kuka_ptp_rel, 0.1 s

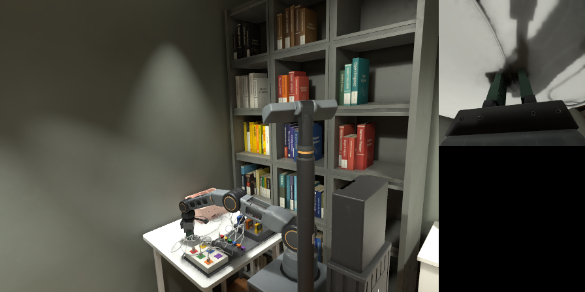R joints -11 68 44 0 67 141, 677 121 12, 0 0 -100, -77 64 0, 26. Torso joints 400. Base. Camera -434 831 762, 74 -65 -18, -67 -74 -6

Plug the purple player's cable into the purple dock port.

PTP_REL {A1 0.03, A2 -0.03, A3 0.07, A4 0.00, A5 -0.04, A6 -0.03}
GRIP(0.0)
